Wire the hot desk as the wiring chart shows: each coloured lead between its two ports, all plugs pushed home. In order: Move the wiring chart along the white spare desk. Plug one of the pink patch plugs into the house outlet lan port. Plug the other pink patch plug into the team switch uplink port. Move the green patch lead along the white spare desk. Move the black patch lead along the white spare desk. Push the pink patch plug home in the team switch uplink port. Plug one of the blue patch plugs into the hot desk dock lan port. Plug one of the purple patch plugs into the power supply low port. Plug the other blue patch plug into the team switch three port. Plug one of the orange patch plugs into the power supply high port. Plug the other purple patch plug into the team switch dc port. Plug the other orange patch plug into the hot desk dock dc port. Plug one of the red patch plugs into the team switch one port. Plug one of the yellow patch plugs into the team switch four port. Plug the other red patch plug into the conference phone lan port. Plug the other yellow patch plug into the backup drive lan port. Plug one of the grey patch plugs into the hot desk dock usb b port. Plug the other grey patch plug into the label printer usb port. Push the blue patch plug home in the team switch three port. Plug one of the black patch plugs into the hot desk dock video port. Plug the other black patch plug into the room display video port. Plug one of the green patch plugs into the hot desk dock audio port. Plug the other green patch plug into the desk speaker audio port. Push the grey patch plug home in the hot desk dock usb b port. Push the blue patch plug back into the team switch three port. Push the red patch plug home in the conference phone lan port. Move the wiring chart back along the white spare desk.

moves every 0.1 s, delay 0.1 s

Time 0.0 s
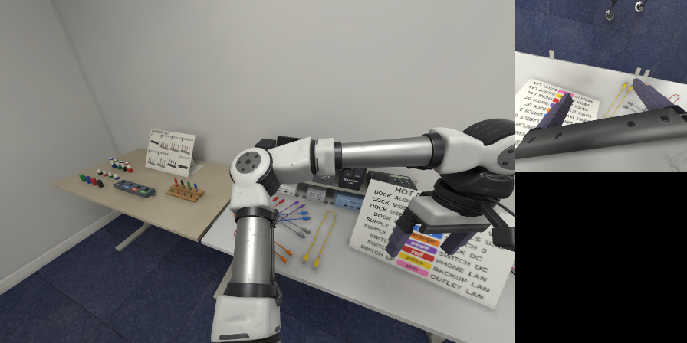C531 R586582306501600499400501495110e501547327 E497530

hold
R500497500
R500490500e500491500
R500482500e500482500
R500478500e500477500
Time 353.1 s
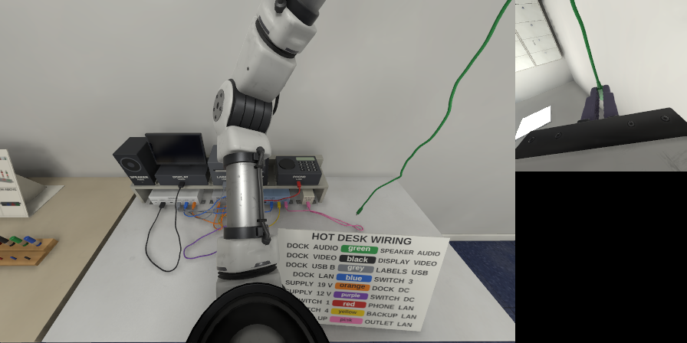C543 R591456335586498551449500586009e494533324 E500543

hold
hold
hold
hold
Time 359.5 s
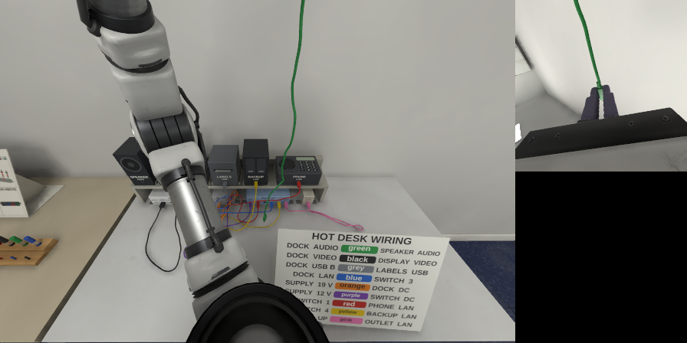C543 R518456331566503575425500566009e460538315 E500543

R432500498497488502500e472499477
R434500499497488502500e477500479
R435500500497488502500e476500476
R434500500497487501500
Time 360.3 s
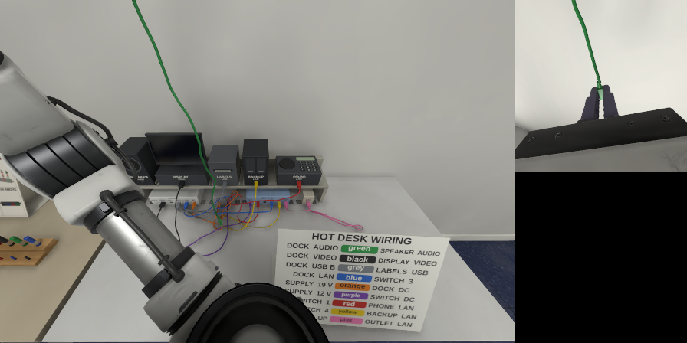C543 R461457330536512592407500536009e437538294 E500543

R435509500495485501500
R437511500495484501500
R438511500495484501500
R441511500494485501500e488501475
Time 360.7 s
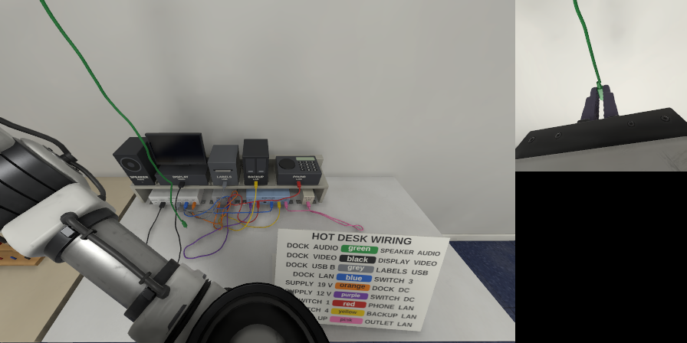C543 R434460329516519597401500516009e430538283 E500543

R444511500494486500500
R448511500495486500500
R451510500496487500500
R455509501496488500500
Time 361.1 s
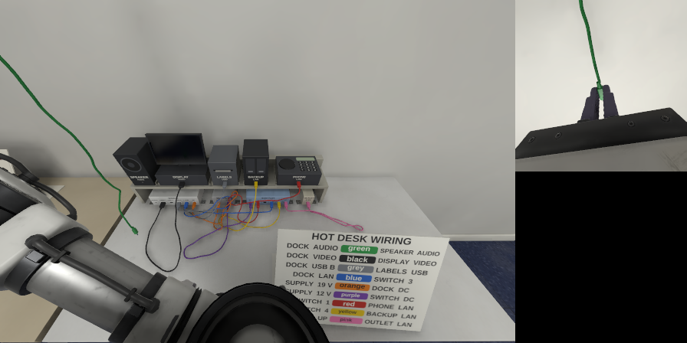C543 R410465329496527596400501496009e426538274 E500543

R458508500496489500500
R462508500496490500500
R465507500497491499500
R469506500497492499500
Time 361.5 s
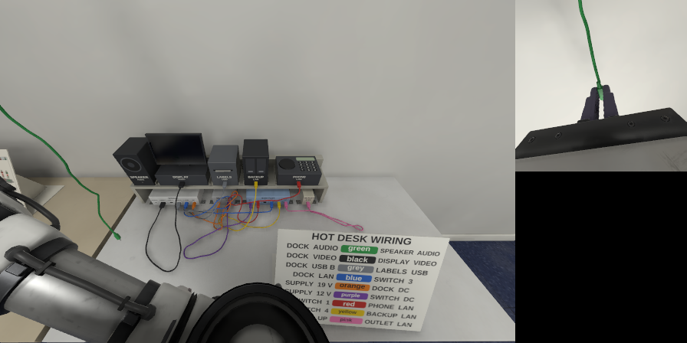C543 R392469329482533593402500480009e425537269 E500543

R472505500497492500500
R475505499498493500500
R478504500499494500500
R482504500499495499500
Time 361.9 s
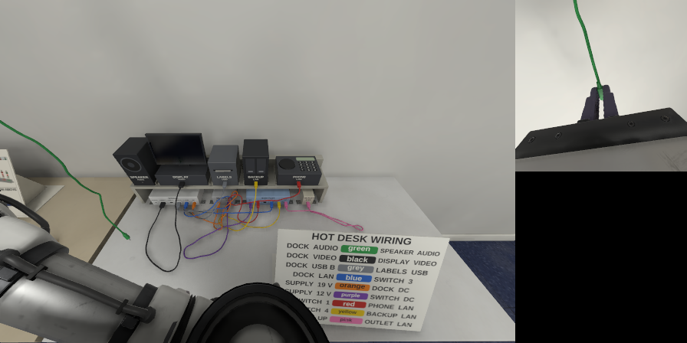C543 R380471329472537589405500470009e426534267 E500543

R486503500499496499500
R493501499499498500500
hold
R500500500
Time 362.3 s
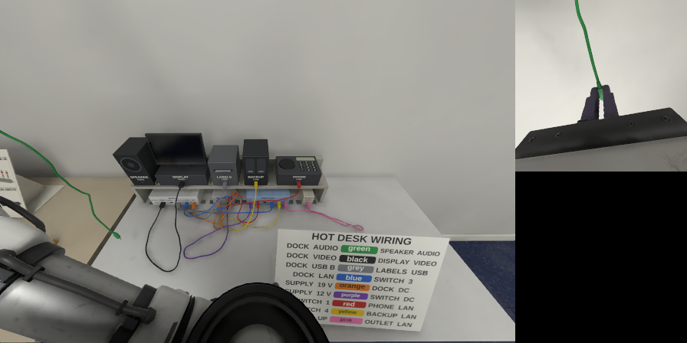C543 R374473329468538586406500465009e427533266 E500543

hold
hold
hold
hold
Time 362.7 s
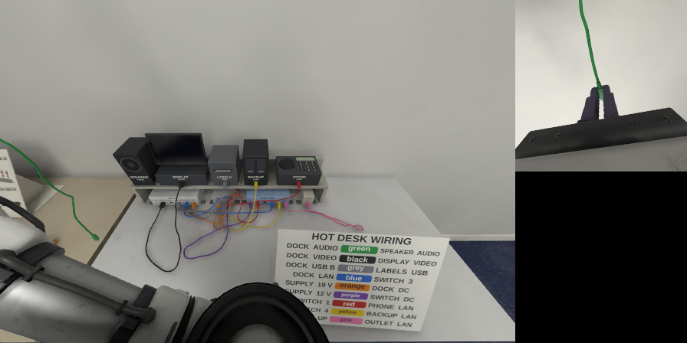C543 R374473329468539586406500465009e427533266 E500543

hold
hold
hold
hold
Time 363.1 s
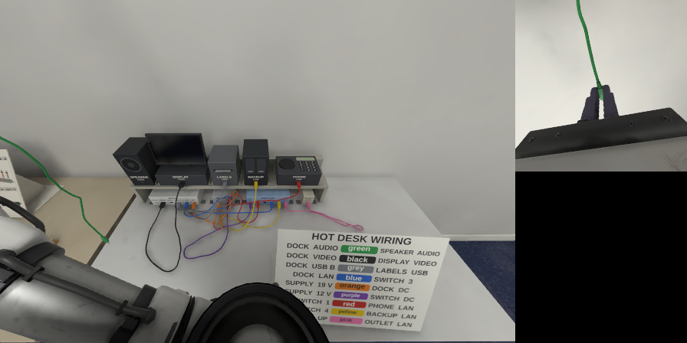C543 R374473329468539586406500465009e427533266 E500543

hold
hold
hold
hold
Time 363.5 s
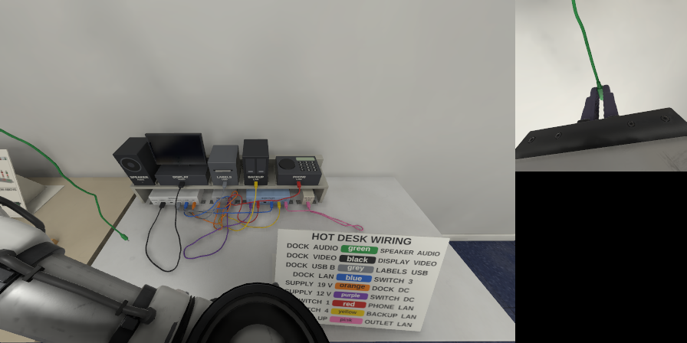C543 R374473329468539586406500465009e427533266 E500543

hold
hold
hold
hold
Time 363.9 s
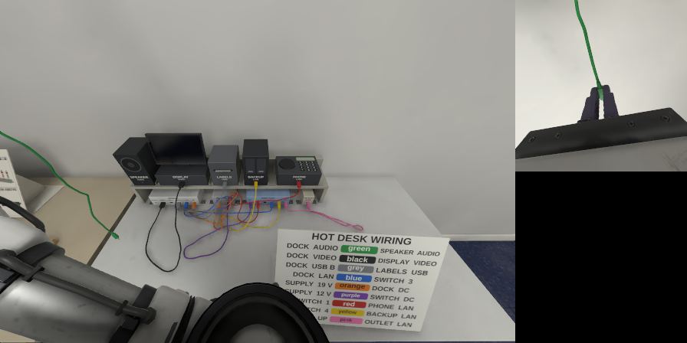C543 R374473329468539586406500465009e427533266 E500543

hold
hold
hold
hold
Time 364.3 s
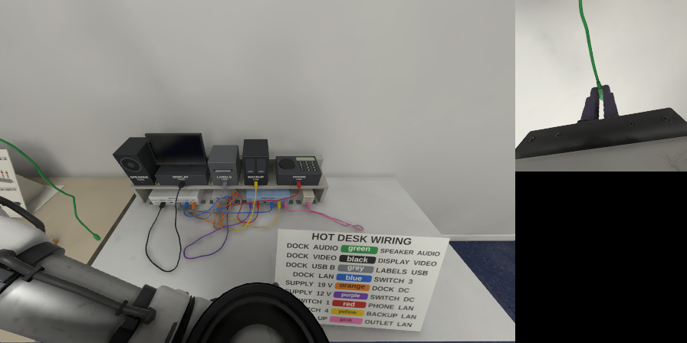C543 R374473329468539586406500465009e427533266 E500543

hold
hold
hold
hold
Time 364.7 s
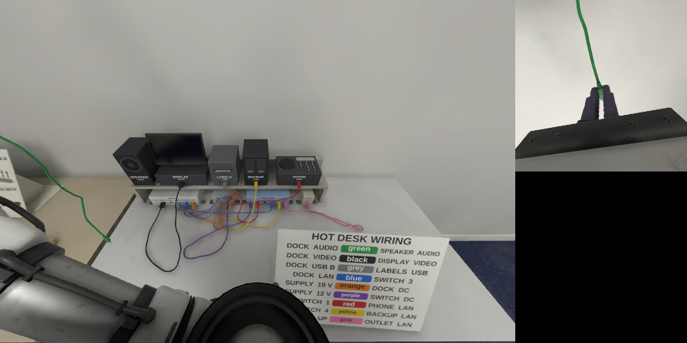C543 R374473329468539586406500465009e427533266 E500543

hold
hold
hold
hold
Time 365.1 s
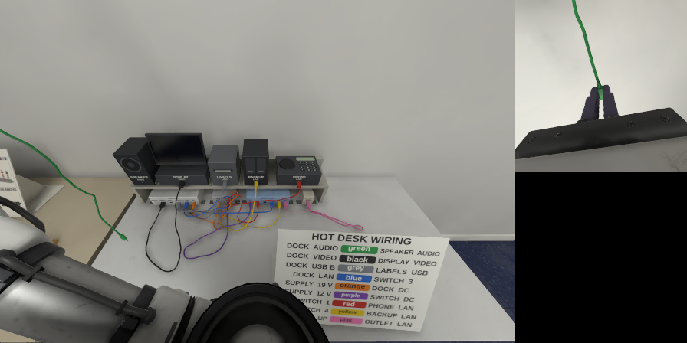C543 R374473329468539586406500465009e427533266 E500543

hold
hold
hold
hold
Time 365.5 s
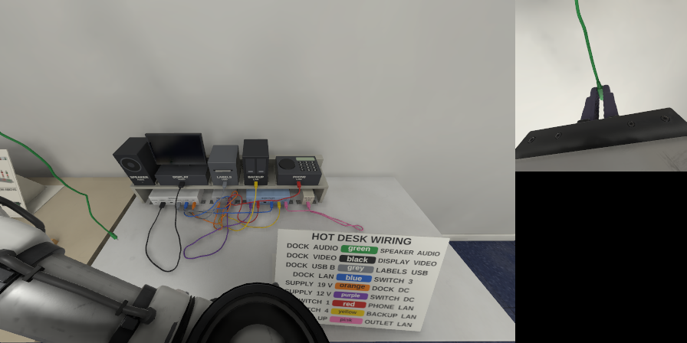C543 R374473329468539586406500465009e427533266 E500543

hold
hold
hold
hold
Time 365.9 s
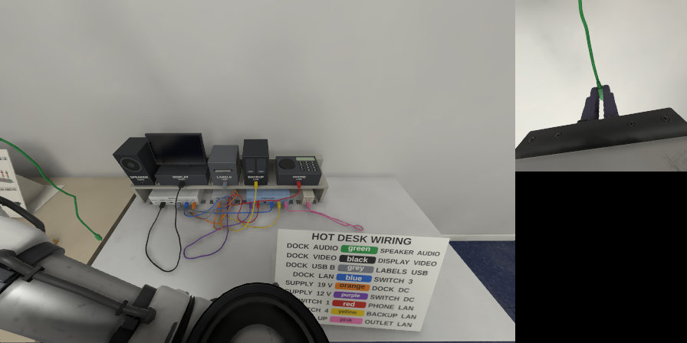C543 R374473329468539586406500465009e427533266 E500543

hold
hold
hold
hold
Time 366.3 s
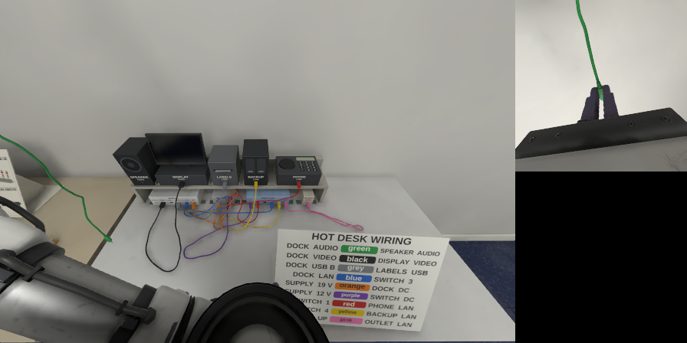C543 R374473329468539586406500465009e427533266 E500543

hold
hold
hold
hold
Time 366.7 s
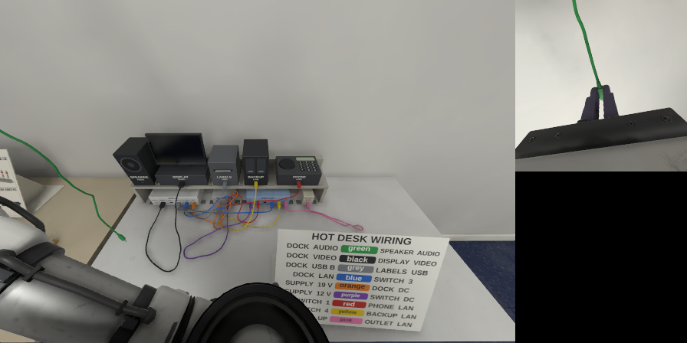C543 R374473329468539586406500465009e427533266 E500543

hold
hold
hold
hold
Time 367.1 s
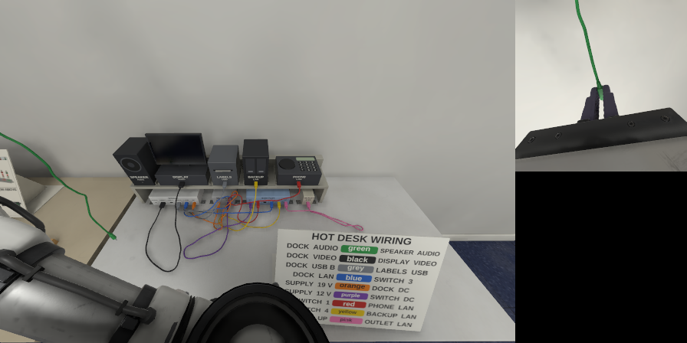C543 R374473329468539586406500465009e427533266 E500543

hold
hold
hold
hold
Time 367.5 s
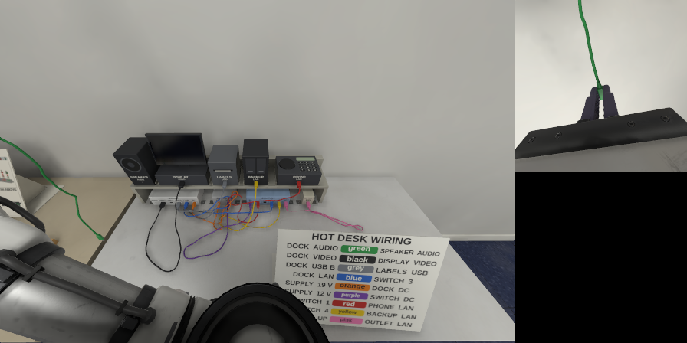C543 R374473329468539586406500465009e427533266 E500543

hold
hold
hold
hold
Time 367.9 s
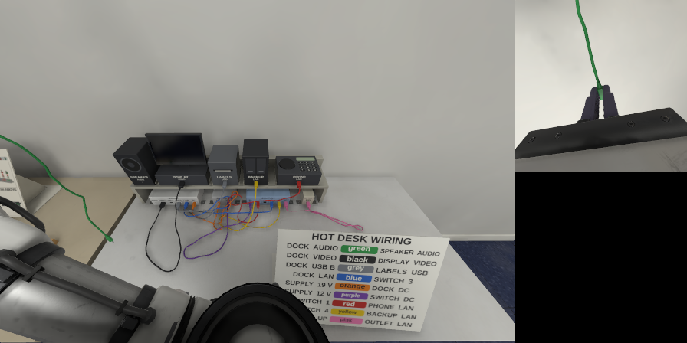C543 R374473329468539586406500465009e427533266 E500543

R500509499498500499500
R500519498497500499500
R500530495495500498500
R501538490494501497500
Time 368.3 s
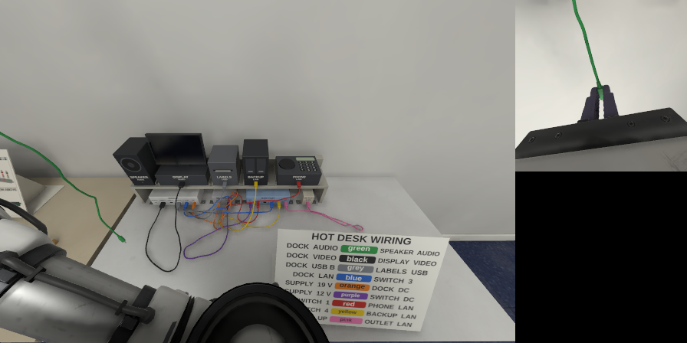C543 R374476328468541585406500465009e425536267 E500543

R504543480492501497500e482534484
R507545471491500497500e481535467
R510544465491500496500e483531456
R512544464491501496500e487528451
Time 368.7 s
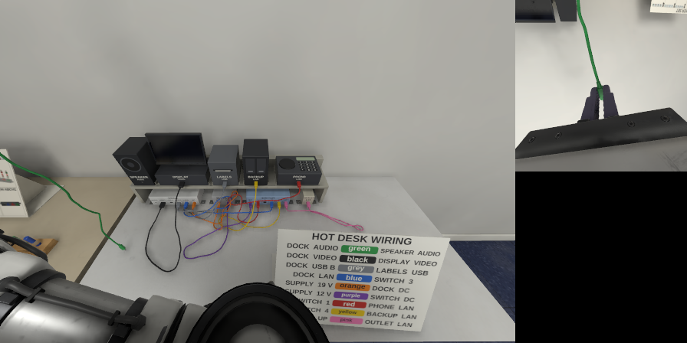C543 R375493320469550581407499464009e417550260 E500543

R515546467490502496500e491525451
R517548472490502496500e496525449
R520549479490502495500e500521450
R521551485489502495500e504518452
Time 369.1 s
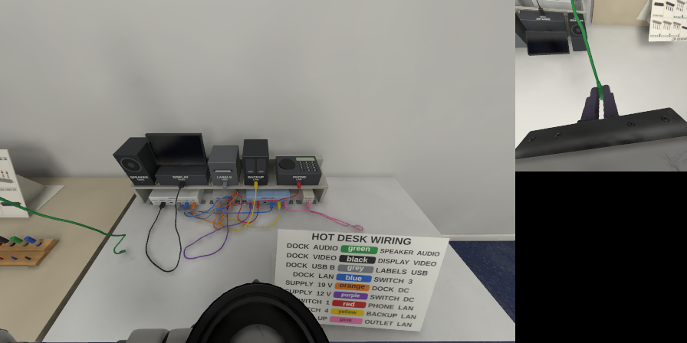C543 R382513307472562574406499465009e413562240 E500543

R523551489489502496500e507513454
R523553491489502496500e511510452
R522553493489502495500e512507458
R519554496489503495500e509511471
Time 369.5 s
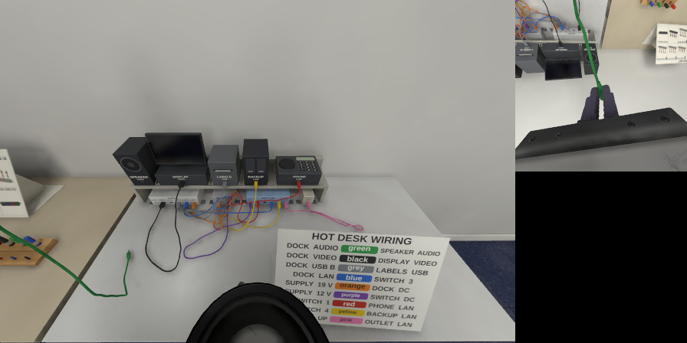C543 R391535302477574564406499467009e416569219 E500543

R514554503490503496500e503518488
R510555510490504496500e499521499
R505555516490505497500e499514501
R501553520491505498500e500505500
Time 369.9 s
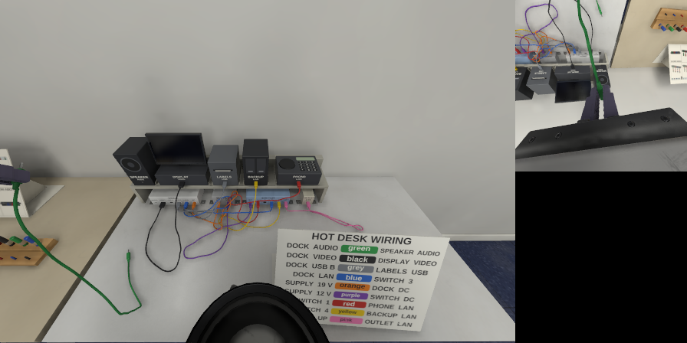C543 R397558303484584553404500471009e418576212 E500543

R499552522491505498500e500499500
R499552523491506498500e498499505
R498552524492506498500e494508514
R497552525492505498500
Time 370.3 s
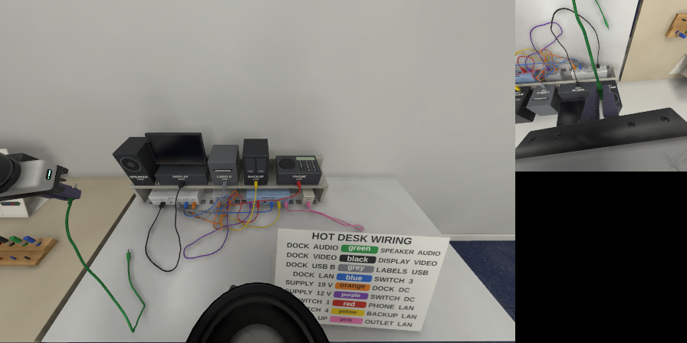C543 R397580312491591542402500479009e418576213 E500543

R495551526493505499500e493515522
R494550527493506499500e493513525
R492549528494506500500e494513526
R490547529494505500500
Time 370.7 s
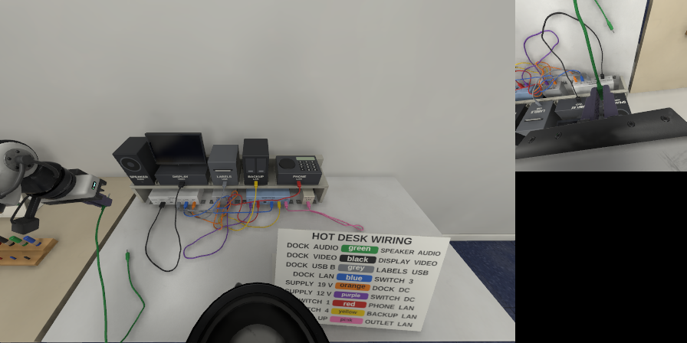C543 R396601323497595532401501487009e415582223 E500543

R490543528495505500500
R491540525496505500500
R492533522497504501500
R494527518498503501500e499506518
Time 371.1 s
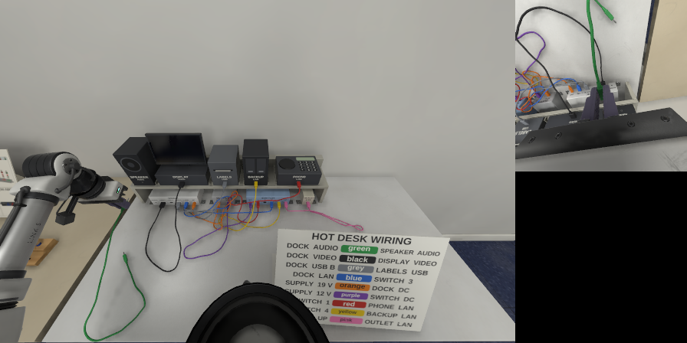C543 R392621334500597524400501495009e413589235 E500543

R495520513498502500500e499501515
R496514510499502500500
R498507505
hold
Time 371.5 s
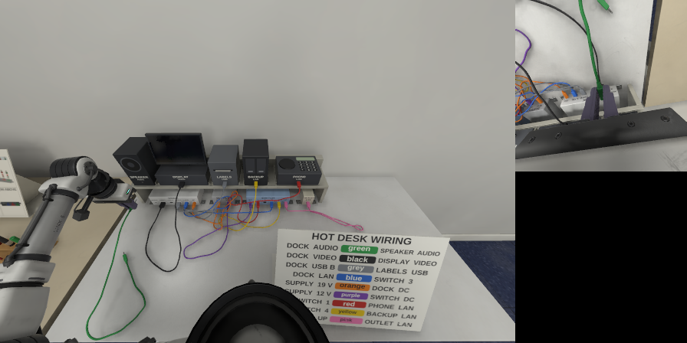C543 R389630340501598522400501499009e412590242 E500543

R500500500
R500500500
hold
hold
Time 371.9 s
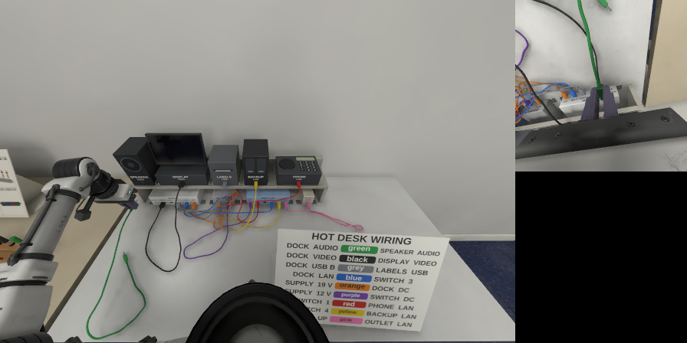C543 R389631341501598522400501499009e412591242 E500543

R491502506
R480506512
R470510519
R464512523
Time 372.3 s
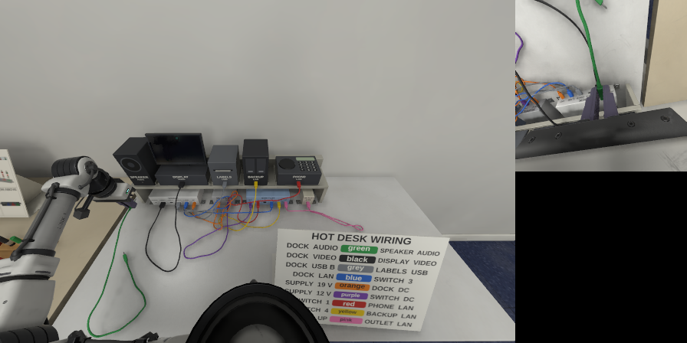C543 R385632343501598522400501500009e412591246 E500543

R461515524500501501500
R462519522500502501500
R466526520499504501500
R472533518499506501500
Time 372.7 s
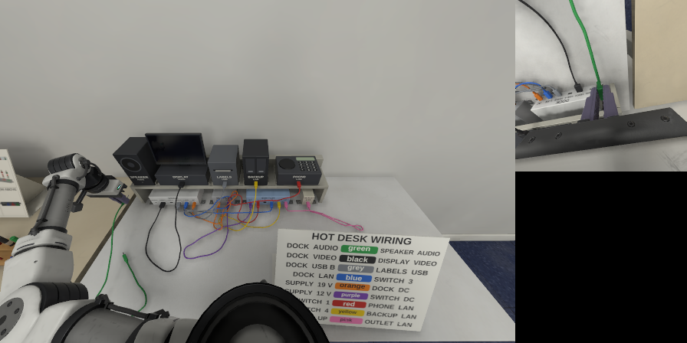C543 R370639353502598521400502501009e414591262 E500543

R482537515500508501500
R491538512501508501500
R498532508502507501500e507509515
R502524505502505501500
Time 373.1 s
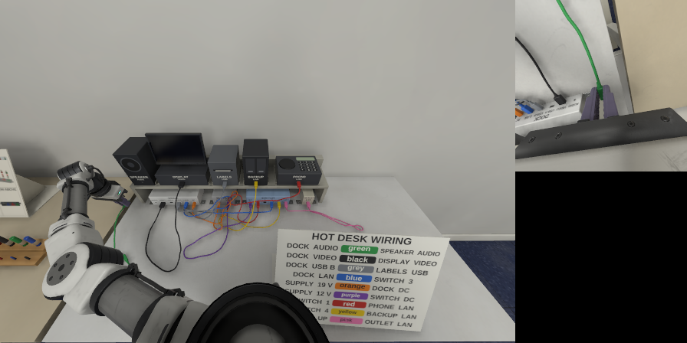C543 R362655360505598521401502513009e419594280 E500543

R502513503501503501500
hold
hold
hold
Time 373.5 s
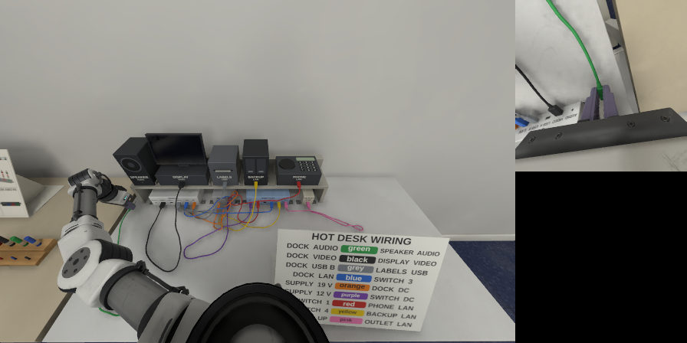C543 R363660361505597522401501517009e420596280 E500543

R510501499500497500500
R521502498500494500500
R529503497500492499500
R531503497500491499500
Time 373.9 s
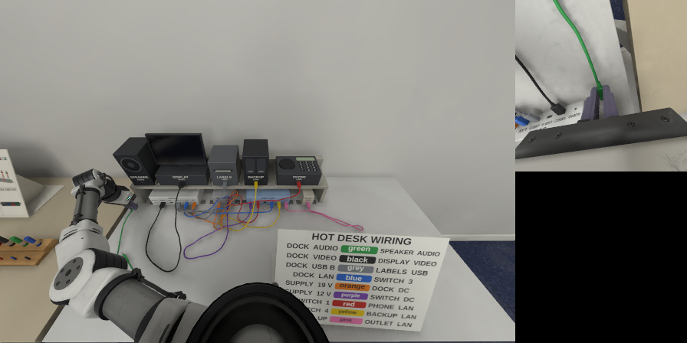C543 R368661360503597522401500511009e417600271 E500543

R533505499500492499500e496509477
R531506501500493499500e498507482
R524506502e499506491
R517506503
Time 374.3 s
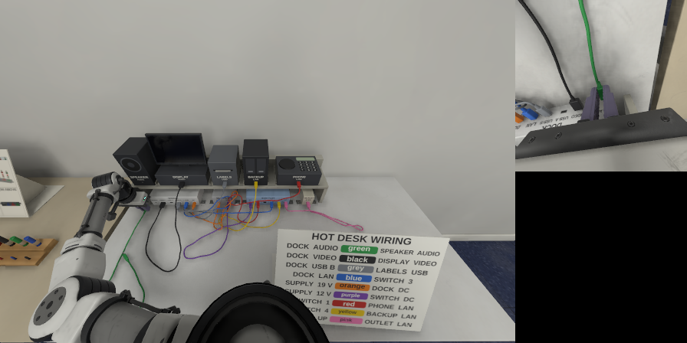C543 R380662360501597522400501500009e416602264 E500543

R509504502
hold
hold
hold
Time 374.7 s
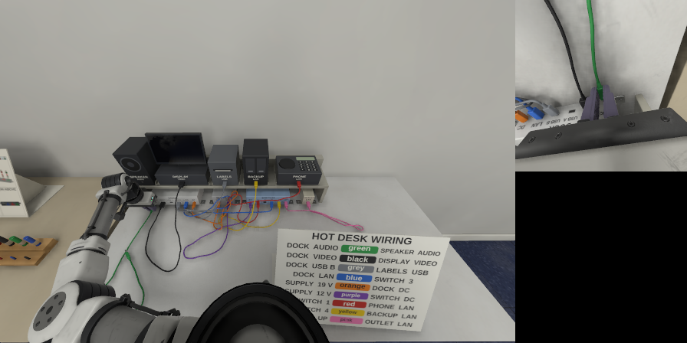C543 R385664361501597522400501500009e417604263 E500543

hold
R500500503
R500500506
R500500507
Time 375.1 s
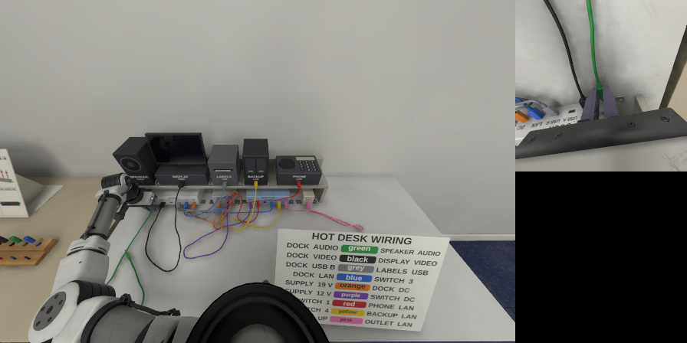C543 R384664361501597522400501500009e417603264 E500543

R500500506
R500499505
R501499505
hold
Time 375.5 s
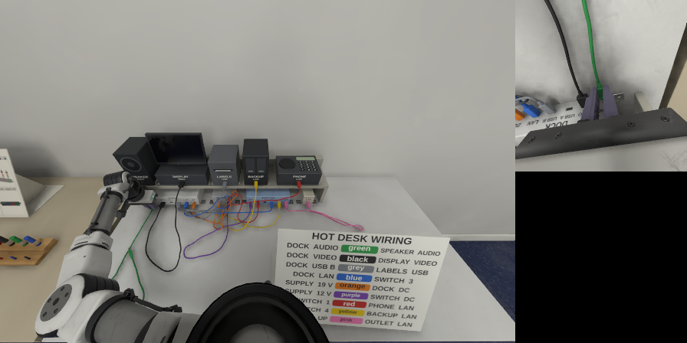C543 R384664363501598522400501500009e417603266 E500543

hold
R500500503
hold
hold
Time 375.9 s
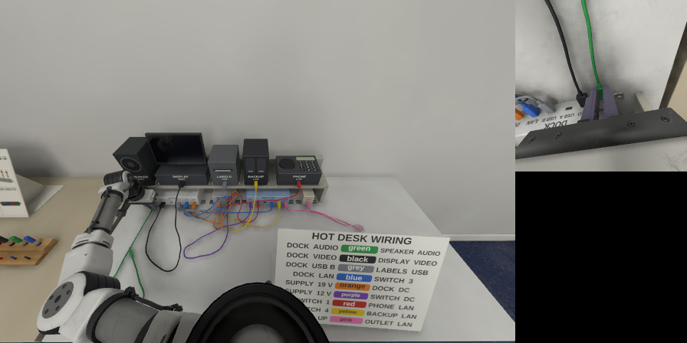C543 R384664364501598522400501500009e417603267 E500543

hold
hold
R501500503
R501500506
R501500509
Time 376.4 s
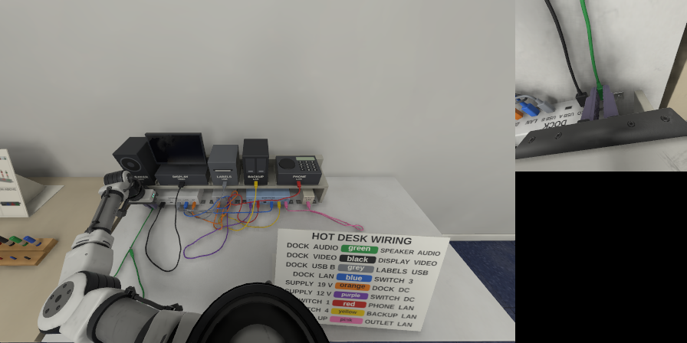C543 R384664364501598522400501500009e417603268 E500543

R500500511
R500500512
R500500512
hold
